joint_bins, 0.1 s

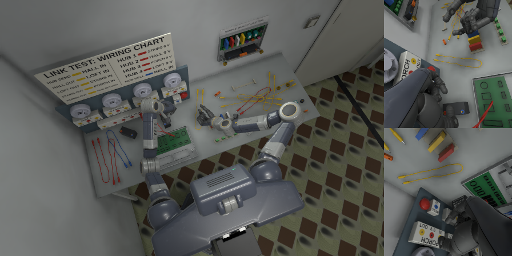R joints 46 98 -121 112 14 -32 -68, 566 -139 239, 97 26 0, -7 25 -96, 16, tips 15 25 124, 15 68 125, 7 44 74, -10 40 66, -22 39 60. L joints 3 60 -25 60 42 -95 -39, 597 49 217, -8 17 -98, -42 89 19, 14, tips 17 -26 106, 18 -67 107, 7 -43 74, -10 -40 66, -22 -39 59. Torso joints 691. Base. Camera 21 82 1474, 34 -10 -93, -35 -94 -3

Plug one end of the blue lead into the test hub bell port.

129 128 128 127 128 129 128 43 128 128 128 128 128 128 128 128 128 128 128 128 128 128 128 127 128 128 127 128 128 128 37 128 128 128 128 128 128 128 128 128 128 128 128 128 128 128 128 128 128 128
